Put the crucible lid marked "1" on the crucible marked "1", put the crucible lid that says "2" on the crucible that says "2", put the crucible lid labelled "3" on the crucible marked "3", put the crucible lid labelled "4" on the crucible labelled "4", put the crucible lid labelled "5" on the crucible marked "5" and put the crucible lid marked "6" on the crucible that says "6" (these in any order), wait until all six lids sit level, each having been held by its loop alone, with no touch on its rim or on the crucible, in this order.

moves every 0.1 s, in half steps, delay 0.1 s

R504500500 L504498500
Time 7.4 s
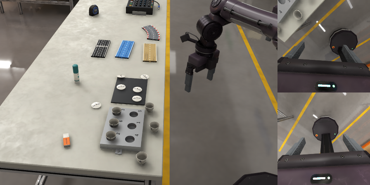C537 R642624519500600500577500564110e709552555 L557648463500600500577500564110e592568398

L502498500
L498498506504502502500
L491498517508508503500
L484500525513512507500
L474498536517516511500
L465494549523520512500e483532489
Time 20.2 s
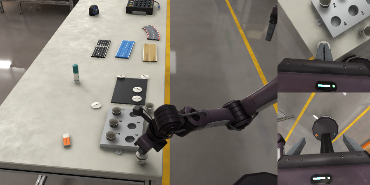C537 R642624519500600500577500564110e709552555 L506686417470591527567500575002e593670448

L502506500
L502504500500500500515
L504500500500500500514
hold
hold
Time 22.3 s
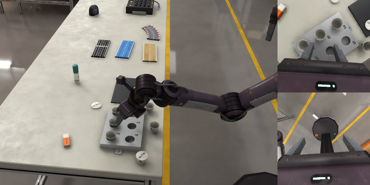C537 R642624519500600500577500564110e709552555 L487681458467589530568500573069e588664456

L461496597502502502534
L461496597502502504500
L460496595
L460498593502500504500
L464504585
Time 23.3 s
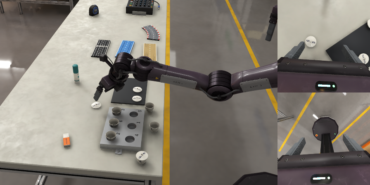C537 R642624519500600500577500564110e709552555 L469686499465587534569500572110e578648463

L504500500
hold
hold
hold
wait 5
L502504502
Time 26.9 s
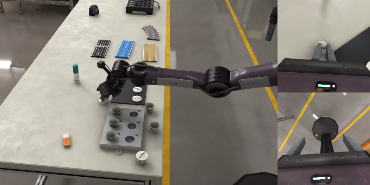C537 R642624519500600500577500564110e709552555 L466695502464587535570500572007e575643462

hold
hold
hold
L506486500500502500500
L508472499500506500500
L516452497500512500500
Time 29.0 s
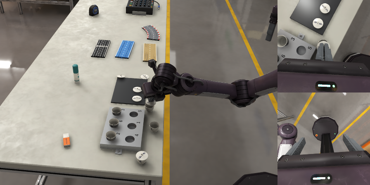C537 R642624519500600500577500564110e709552555 L517682484484587548595500531002e607666478

hold
hold
hold
hold
L500500502
L500500502
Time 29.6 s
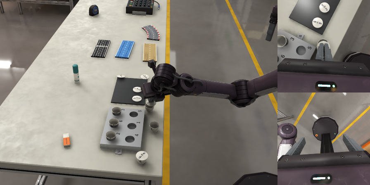C537 R642624519500600500577500564110e709552555 L517682483485587547595500530002e606666478

hold
hold
L500504506
L499510512
L499512510
L500512506
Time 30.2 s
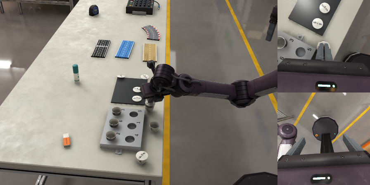C537 R642624519500600500577500564110e709552555 L516684485485587547595500530002e607667477

L502510504
L502508502
L502506500
L504502500500500500514
L504500500
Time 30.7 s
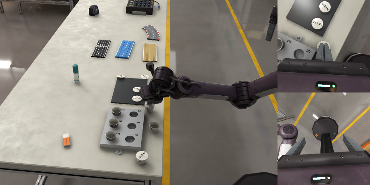C537 R642624519500600500577500564110e709552555 L515687486485587547595500530002e607668477

hold
hold
hold
hold
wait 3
L502488498496502498500
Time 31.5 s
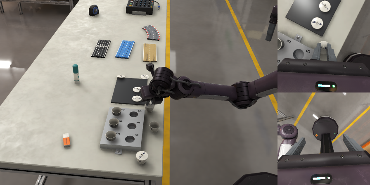C537 R642624519500600500577500564110e709552555 L516687486485587547595500530016e607668477

L502480500492504499500
L495470508486506501500
L485466521480508501500
L475474540476508498500
L466486555473510492500
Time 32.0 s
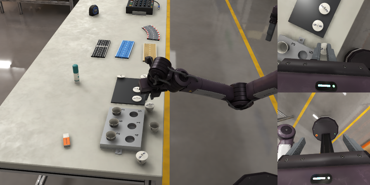C537 R642624519500600500577500564110e709552555 L514682488487591538597503526016e603667473

L464496557471510488500
L466504553471510490500
L475512540471510492500
L484516525474508496500
L493518511480506497500
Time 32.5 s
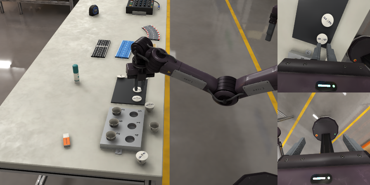C537 R642625519500600500577500564110e709552555 L503683503499600509599499515016e584654467

L500514500486506499500
L504506496
L504500498498502500500
L504498500
hold
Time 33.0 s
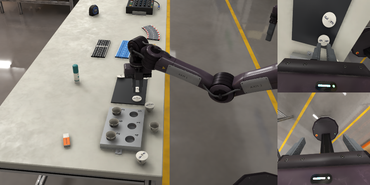C537 R642624519500600500577500564110e709552555 L503686503501600500599499512016e582652466

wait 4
L506496500
hold
hold
hold
L502508500
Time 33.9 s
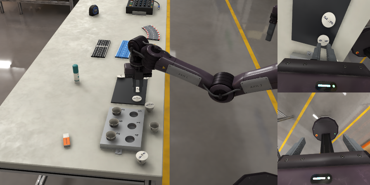C537 R642624519500600500577500564110e709552555 L503685503501600500599499512016e582652466

L502516500
L502524498
L502526498500500502500
L504524500
L504518500
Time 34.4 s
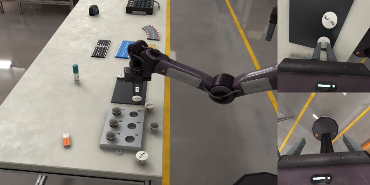C537 R642624519500600500577500564110e709552555 L503692503500600500599500512016e583654465

L504512500
L504504500
L504500500
hold
L502496500500500500484
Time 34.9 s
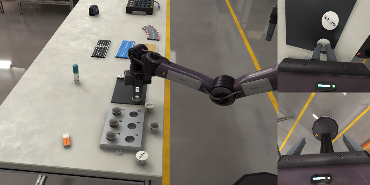C537 R642624519500600500577500564110e709552555 L503694503500600500599500512016e583655465

hold
hold
hold
hold
hold
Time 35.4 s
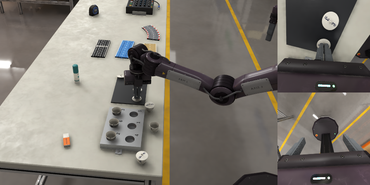C537 R642624519500600500577500564110e709552555 L503694503500600500599500512002e583654465

hold
hold
L504486498500502500500
L504472498500504500500
L499452490500510500500
L494440478500516500500
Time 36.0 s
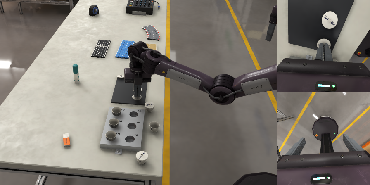C537 R642624519500600500577500564110e709552555 L502689502500600500600500508002e582653465

L481438455502518500500
L471446432500518500500
L464462418500516500500
L462478412500516500500
L462490408500518500500
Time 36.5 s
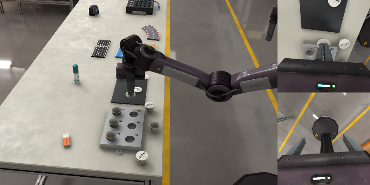C537 R642624519500600500577500564110e709552555 L495677486500600500600500493002e577648462

L462494410500518502500
L462498412500516502500
L464498416500516502500
L471502428500518500500
L478508445498516500500
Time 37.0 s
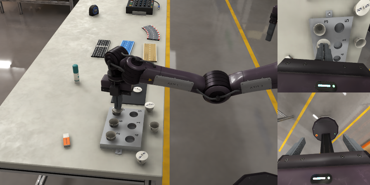C537 R642624519500600500577500564110e709552555 L483677462500600501597500476002e570640449

L490514469498514502500
L499516490500510502500
hold
L506500500
hold
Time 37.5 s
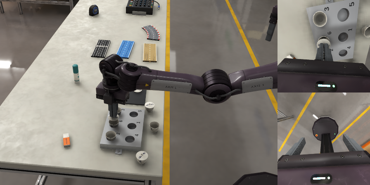C537 R642624519500600500577500564110e710552555 L480681457500600500594500467002e567635444

hold
hold
hold
L506496502
hold
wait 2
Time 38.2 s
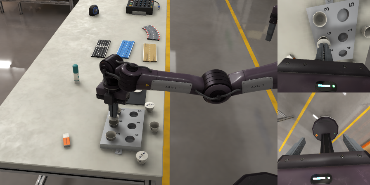C537 R642624519500600500577500564110e710552555 L480681457500600500594500467002e568635444

L506504500
L506510500
L506514500
L504514500
L506512500
L506508500
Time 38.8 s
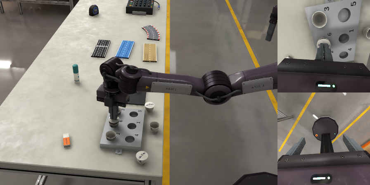C537 R642624519500600500577500564110e710552555 L480685457500600500594500467002e568636443

L506506500
L504502500500502500514
L504500500
L506498500
hold
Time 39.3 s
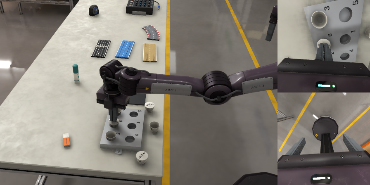C537 R642624519500600500577500564110e710552555 L480686457500600500594500466002e568636443

hold
hold
hold
hold
L506484500
L506472504
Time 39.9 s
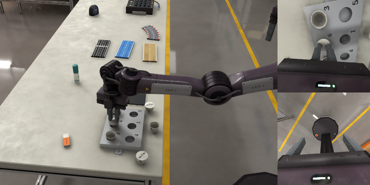C537 R642624519500600500577500564110e710552555 L480685457500600500594500466016e568636443

L514464523
L523464546500502500500
L531476570500504500500
L536490588500504500500
L539498596500504500500
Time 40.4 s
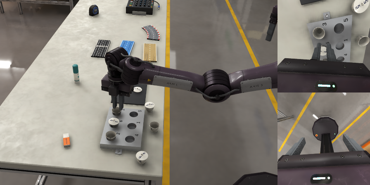C537 R642624519500600500577500564110e710552555 L485679469500600500594500465016e569638449

L539498596500504500500
L539498594
L538498592500502500500
L539498594500504500500
L539496594500504500500
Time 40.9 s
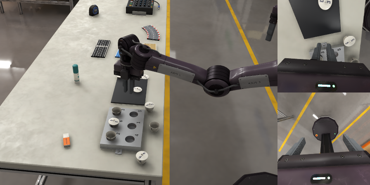C537 R642624519500600500577500564110e709552555 L495679495500600500592500462016e575642462

L536498592500504500500
L536504586
L531514568502502500500
L521522549502504500500
L512524525
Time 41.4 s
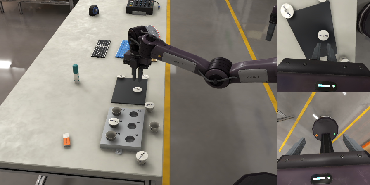C537 R642624519500600500577500564110e709552555 L503682518500600500591500459016e578640472

L507520508
L506510500500502502500
hold
hold
hold
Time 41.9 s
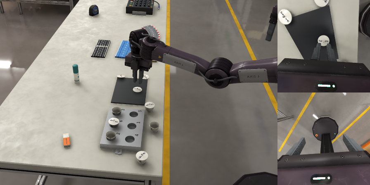C537 R642624519500600500577500564110e709552555 L503685520500600500591500457016e578640472

L504498498
hold
L504498496
L504498496
hold
hold
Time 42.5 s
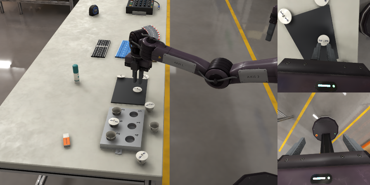C537 R642624519500600500577500564110e709552555 L503686520500600500591500457016e578640472

hold
L504506500
L504516500
L504524498
L504526498
L504522500
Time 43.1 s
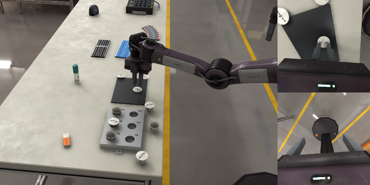C537 R642624519500600500577500564110e709552555 L503690520500600500590500457016e578641472

L506518500502500500500
L506510498
L504504498500500500500
hold
hold
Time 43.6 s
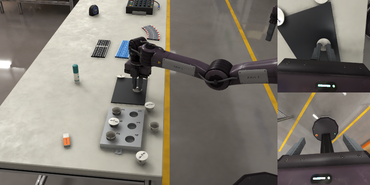C537 R642624519500600500577500564110e709552555 L503694520500600500590500457016e578641471

hold
L506498500500500500484
hold
hold
hold
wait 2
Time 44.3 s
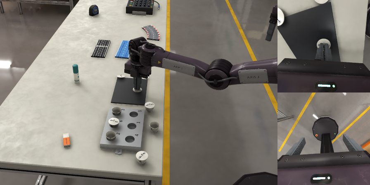C537 R642624519500600500577500564110e709552555 L503694520501600500590500457002e578641471

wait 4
L506496500
hold
hold
L506496498
hold
L506494500
L504486500
L504472496
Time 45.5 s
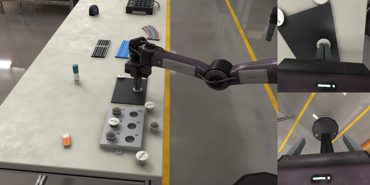C537 R642624519500600500577500564110e709552555 L503694520501600500590500457002e578641471

L501452488
L496440478
L485438457
L473446434
L466462418
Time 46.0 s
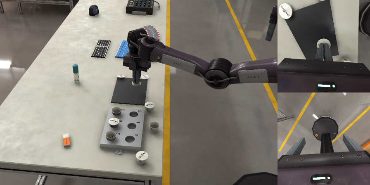C537 R642624519500600500577500564110e709552555 L500681513500600500590500457002e576639469

L464478412500502500500
L464488408
L464494410
L466496412e481484457
L468498416
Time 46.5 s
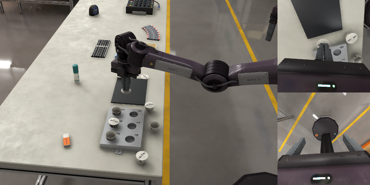C537 R642624519500600500577500564110e709552555 L490677491501600500590500457002e571636460

L473504428
L480508445
L492514470
L501516490
L506510500
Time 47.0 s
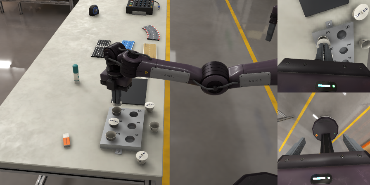C537 R642624519500600500577500564110e709552555 L482680474501600500590500457002e568633451

L506500500
hold
hold
R504502498
R504508500e496510498 L506496500e498502500
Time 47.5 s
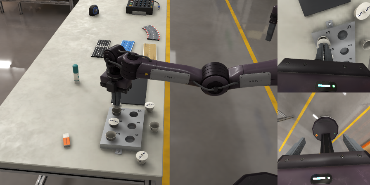C537 R642625519500600500577500564110e709552555 L482681474500600500590500457002e568633451

R504518500e496520498 Le496508502
R502524500e496528498 Le496514502
R502528500e496532498 L504494500e496516504
R504532500e498534498 Le496516504
R504532500e498532498 Le496514502
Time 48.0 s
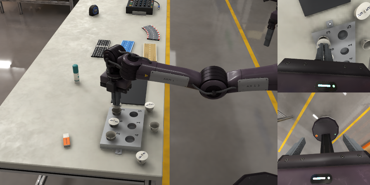C537 R642632519500600500577500564110e709560555 L482681474500600500590500457002e567638452

R504528500e496530498 Le496512502
R504520498e496524498 L506498500e496508500
R504512498e496514498
hold
hold
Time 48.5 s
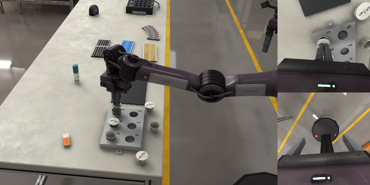C537 R642637519500600500577500564110e710565555 L482680474500600500590500457002e567641452

hold
L506506498
L506514498
L504516500
L504516500
R504500500 L506512498
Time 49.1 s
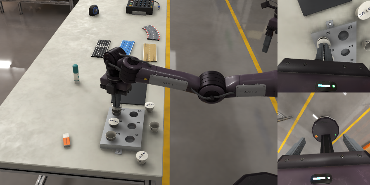C537 R642637519500600500577500564110e710565555 L482684474501600500590500457002e567642452

L506508498
L506506500
L506504500500502500515
L506502502500502502514
L504498500500500502500
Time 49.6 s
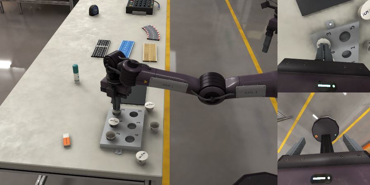C537 R642637519500600500577500564110e710565555 L482687474501600500590500456002e567644452

hold
hold
hold
hold
hold
L506484500500502500500
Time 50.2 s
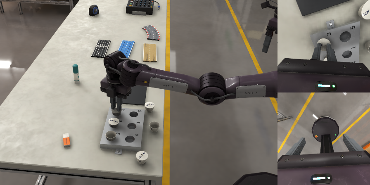C537 R642637519500600500577500564110e710565555 L482687474500600500590500456016e567643452

L508472505500504500500
L516464525502508502500
L527464548502514502500
L537478572502516502500
L542492589502516502500
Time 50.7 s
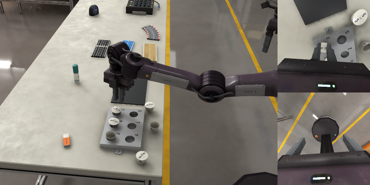C537 R642637519500600500577500564110e710565555 L485679481499600501586502449016e568643455

L545498595502516502500
L545496595502516502500
L545498595502514502500
L543498593502514502500
L545498593502516502500
